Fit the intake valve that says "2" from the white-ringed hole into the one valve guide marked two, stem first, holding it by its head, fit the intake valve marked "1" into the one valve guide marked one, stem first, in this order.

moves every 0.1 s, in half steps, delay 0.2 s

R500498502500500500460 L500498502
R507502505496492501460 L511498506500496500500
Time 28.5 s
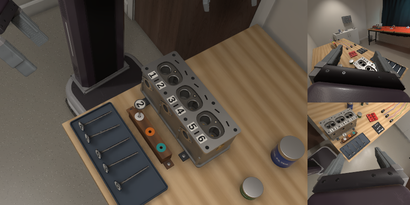C561 R453648356563573474499467406094e435545396 L553646393494507400406533508094e565575444

R518510507491482504469 L528500511500492500500
R532518508483470507500 L546500516500486500500
R541522511477458508500 L554498519500482500500
R545526512475452509500 L550498517500484500500
R545528512475452511500 L533500514500488500500
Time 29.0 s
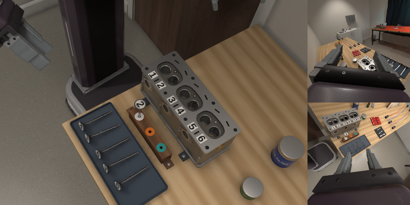C561 R458651357565573478516459410046e435546394 L560646396501507400406533501094e568575446

R545526512475452511500 L516500509
R543526512473452509500
R543528512473450509500 L502498502
R545528512474450511500
R545528512474450511500
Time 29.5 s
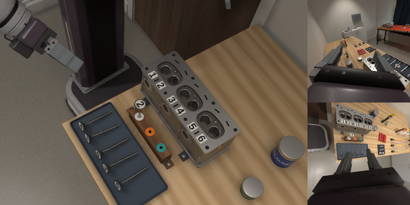C561 R470659360566575491556443439046e440551387 L567646398508507401406533494094e571575450

R543528512473452509500
R541526513475452509500
R543526512475452511500
R541528511474452511500
R541528511473452509500
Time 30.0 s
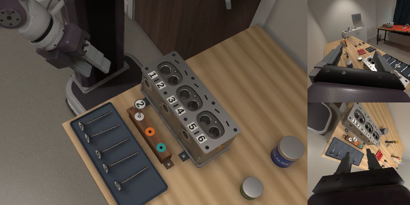C561 R481667362561579501578440482046e449555382 L567646398508507401406533494094e571575450

R541526511473452509500
R541526511473452509500
R540528509473450509500
R538528507475452509500
R534530508475452509500
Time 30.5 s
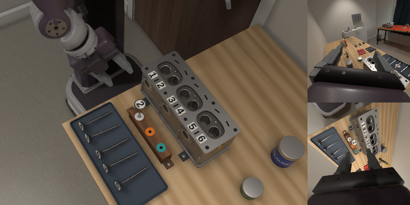C561 R494676364550586506579451538046e461560381 L567646398508507401406533494094e571575450

R530532507474452511500
R527536503474452511500
R525538504473452509500
R521542502473452509500
R514542499473452509500e527536505
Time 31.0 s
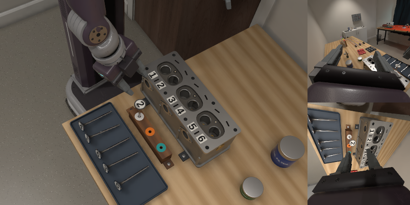C561 R503686365539592506554472579046e472566383 L567646398508507401406533494094e571575450

R512542500475454509500
R510540498477458508500
R506532499481466508500
R502518500487478504500
R502508500492490501500
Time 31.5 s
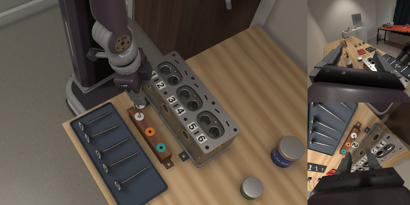C561 R507698365530595499517495598046e479577385 L567646398508507401406533494094e570575450

hold
hold
hold
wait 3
R496498503 L496498503
L496496503
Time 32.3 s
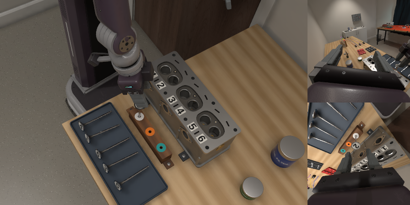C561 R508700365529596497510500600046e479580387 L567646398508507401406533494094e570575450

R498498502
L498498502
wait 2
R498506500
R497518496
R497528494 L498498502
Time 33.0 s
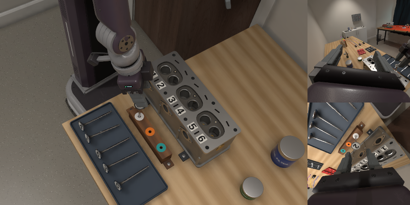C561 R508700365529596497510500600046e479579387 L567646398508507401406533494094e570574450

R497534494
R497530496
R498522500
R498510500
R498502502
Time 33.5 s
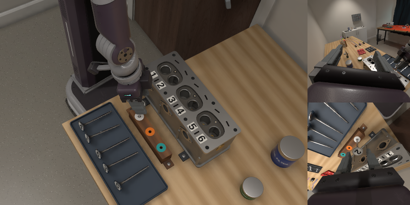C561 R507707363529596497510500600046e480587385 L567646398508507401406533494094e570574450

hold
hold
R498500500500500500460
R498500500500500500460
R498498502500500500465
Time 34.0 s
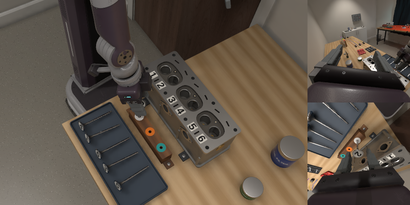C561 R507709363529596497510500600046e479588385 L567646398508507401406533494094e570574450

hold
hold
hold
R500480500
R500458500
R500440502
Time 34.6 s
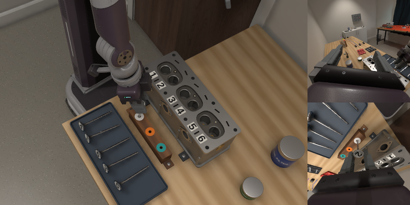C561 R507708363529596497510500600031e479588385 L567646398508507401406533494094e570574450

R501426504
R503408506
R507396507
R513394516
R523400526
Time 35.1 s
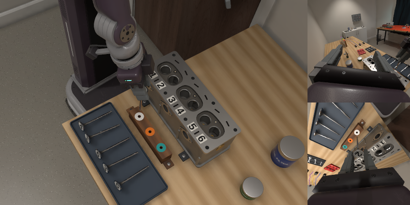C561 R508689364529596496510501599031e478572388 L567646398508507401406533494094e570574450

R536424542
R545450555
R539472548502498498500
R526486534
R511494518
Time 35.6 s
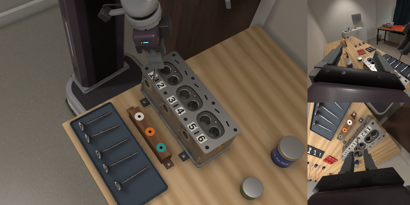C561 R516669373528596496510501599031e480552397 L567646398508507401406533494094e570574450

hold
hold
hold
hold
R514512512
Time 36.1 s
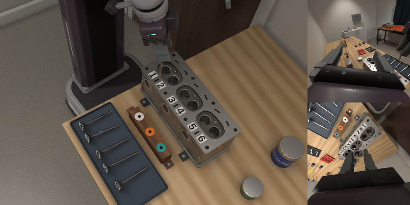C561 R518668376529596497509500600031e481551400 L567646398508507401406533494094e570574450

R531530523
R545546533
R549556534500500500500
R535564526
R515566516
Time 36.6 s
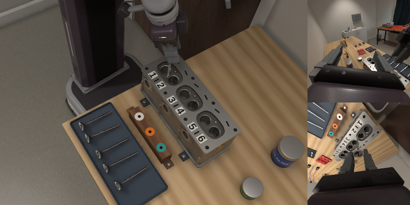C561 R524674380529596497509500600031e486556400 L567646398508507401406533494094e570574450

R503550506
R496532503500500500500
R496518501
R498512500
hold
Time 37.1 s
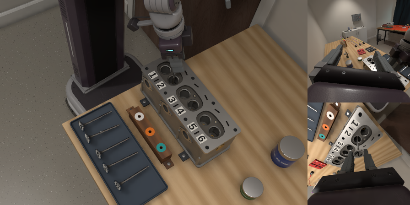C561 R530689383528596498509499600031e491571401 L567646398508507401406533494094e570574450

R498500502
hold
hold
hold
hold
hold
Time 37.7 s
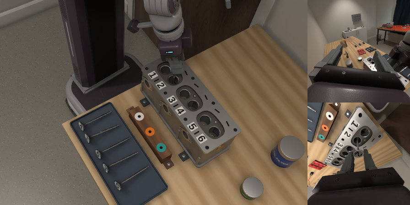C561 R530691383528596498509500600031e491572401 L567646398508507401406533494094e570574450

R500500500
hold
R500504502
R498506502
R498506502e506504497
R498506500
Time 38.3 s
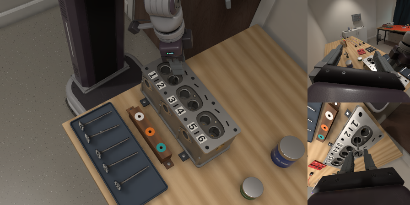C561 R530692383528596498509499600031e492573401 L567646398508507401406533494094e570574450

hold
hold
hold
R496500503
R494502503
R494506503
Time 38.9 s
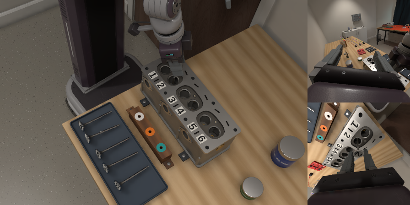C561 R530693383528596498509499600031e492574400 L567646398508507401406533494094e571574450

R496508501
R498512500
R498512502
hold
hold
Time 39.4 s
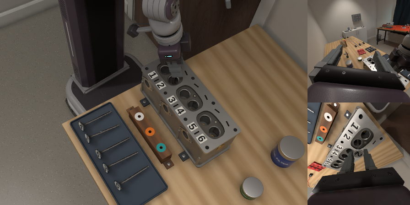C561 R530695383528596498509499600031e492576400 L567646398508507401406533494094e571574450

hold
R498516502
R496532503
R496538503
R498532502
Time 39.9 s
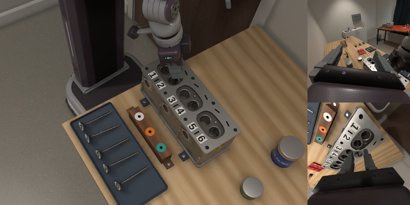C561 R530697383528596498509500600031e492578400 L567646398508507401406533494094e571574450

R496522503
hold
hold
hold
hold
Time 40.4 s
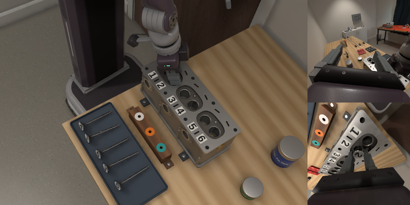C561 R530704383528596498510500600031e492585400 L567646398508507401406533494094e571574450

R496500503500500500511
hold
hold
hold
hold
hold
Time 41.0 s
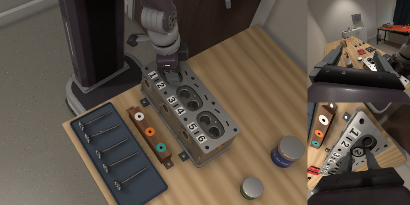C561 R530704383528596498510500600042e492585400 L567646398508507401406533494094e571574450

hold
R490480488498496500500
R477464472496492503500
R456470449491484506500
R440484430485474509500
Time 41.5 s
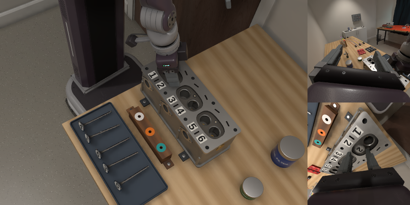C561 R528701381528596497508501600042e492584400 L567646398508507401406533494094e571574450

R432492417484470511500
R430498415484470511500
R432506417484472511500
R430514419484474511500
R432524419484474511500
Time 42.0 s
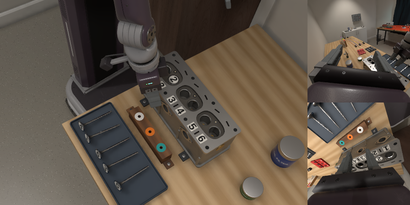C561 R512698362522597491483513598042e485579390 L567646398508507401406533494094e571574450

R435534422484476511500
R438542426485478509500e472546458
R440546428485478509500
R443542433485478509500
R448538440487480508500
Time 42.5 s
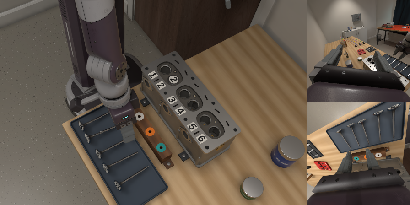C561 R495707340517597483460522589042e476587378 L567646398508507401406533494094e570574450

R463526456491488506500
R479516473494492503500
R490506490
hold
hold
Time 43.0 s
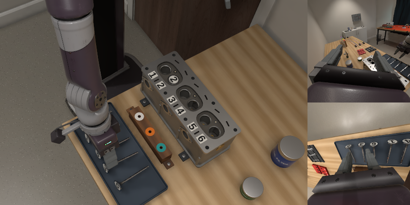C561 R485715328515596478447526581042e470598371 L567646398508507401406533494094e570574450

R500498500498500500500
hold
hold
hold
R489502518505500503495
R476506535511502506500
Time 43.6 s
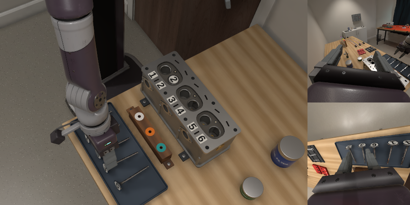C561 R485715328515596477447527581042e470599372 L567646398508507401406533494094e570574450

R463514554516502511500
R453520565521502514500
R453522567523502514500
R462520558519500513500
R473516542514500510500
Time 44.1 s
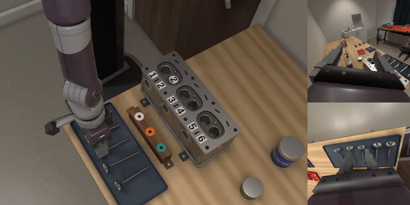C561 R478718338508599489447514584037e470596366 L567646398508507401406533494094e570574450

R482510526509500506500
R491506516
hold
hold
hold
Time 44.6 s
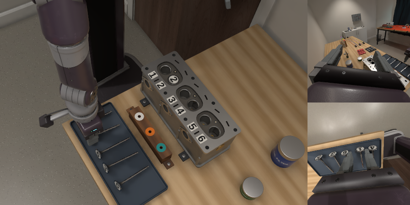C561 R472722347500600500447500585037e470596356 L567646398508507401406533494094e570574450

hold
R501510504500502500500
R501522508500504500500
R501528506
R501526504
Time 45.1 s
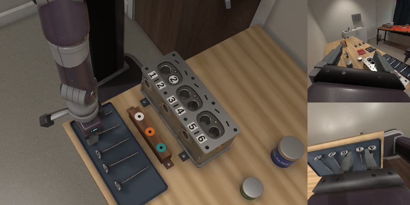C561 R472723347500600500447500585037e471597356 L567646398508507401406533494094e570574450

R500522502
R500518502
hold
R498500500
hold
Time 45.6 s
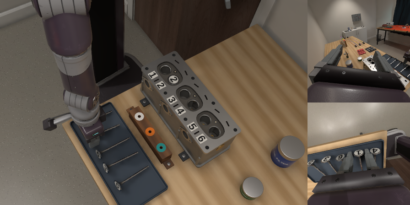C561 R472730348500600500448500585037e471604357 L567646398508507401406533494094e570574450

hold
R500498502500500500463
hold
hold
hold
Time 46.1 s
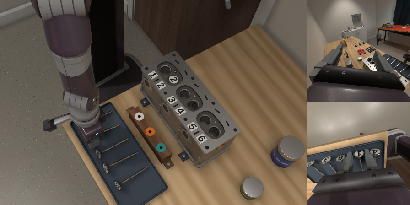C561 R472731348500600500448500585035e471605357 L567646398508507401406533494094e570574450

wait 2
R500486502495502507500
R502472502490502514500
R507462507486502523500
R514458510483502530500
R527458515483498531500
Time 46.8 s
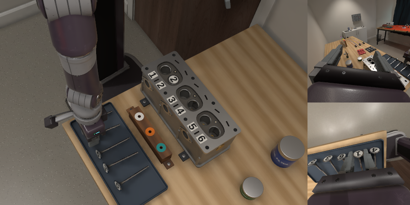C561 R472728347496600497449500586031e475602354 L567646398508507401406533494094e570574450

R540464521483492530500
R543470523486492525500
R540474521493494516500
R534472520503498495500
R530464519513500479500
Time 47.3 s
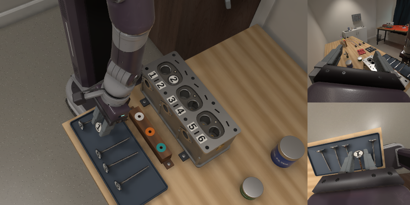C561 R481718351472594481446501584031e498595362 L567646398508507401406533494094e570574450

R528466519518500474500
R528472519517500472500
R528476519517500470500
R528478519519500472500
R528482519519500472500
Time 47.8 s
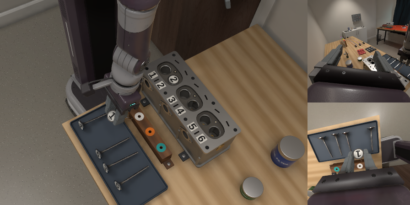C561 R490710356486598490445501584031e497585365 L567646398508507401406533494094e570574450

R526484520519500472500
R524486520519500472500
R526488520517500472500
R528492519516500475500
R526488518513502479500
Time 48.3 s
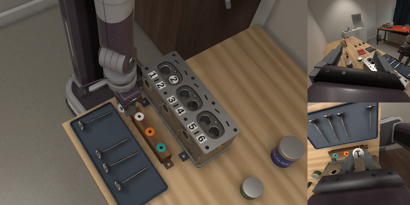C561 R496706360508600505445500584031e485581369 L567646398508507401406533494094e570574450

R516464511508502486500
R507434507503502493500
R512410510502506498500
R521398516502512500500
R530396521502516500500
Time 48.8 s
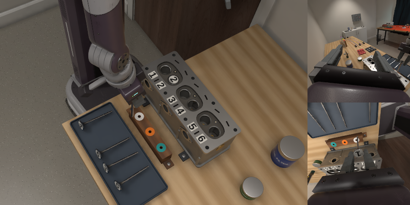C561 R502698364525596515446501584031e480576373 L567646398508507401406533494094e570574450

R535402524502518500500
R544416531502520500500
R551432535502522500500
R542456531502518500500
R528476521502512498500
